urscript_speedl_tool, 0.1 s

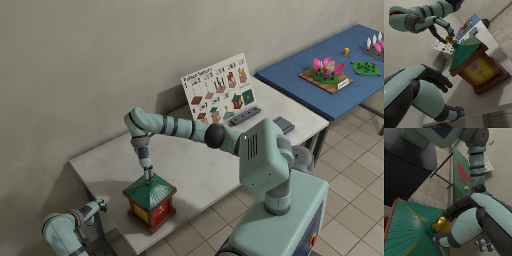R -138 933 816, -1 100 0, 24 1 -97, 34, tips 12 16 105, 18 62 106, 4 62 106. L -291 992 680, 14 94 31, -39 34 -85, 40, tips 13 -13 104, 18 -65 105, 4 -65 105. Base. Camera 1167, 1 66 75, 100 -2 0

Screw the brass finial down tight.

speedl(in_tool([0.000, 0.000, 0.000, 0.00, 0.00, 0.00]), a=5) # right
rq_move(149) # right
set_thumb([0.000, 0.000, 0.000]) # right
set_index([0.000, 0.000, 0.000]) # right
set_middle([0.000, 0.000, 0.000]) # right
speedl(in_tool([0.000, 0.000, 0.000, 0.00, 0.00, 0.00]), a=5) # left
rq_move(130) # left
set_thumb([0.000, 0.000, 0.000]) # left
set_index([0.000, 0.000, 0.000]) # left
set_middle([0.000, 0.000, 0.000]) # left
set_base([0.000, 0.000, 0.00])
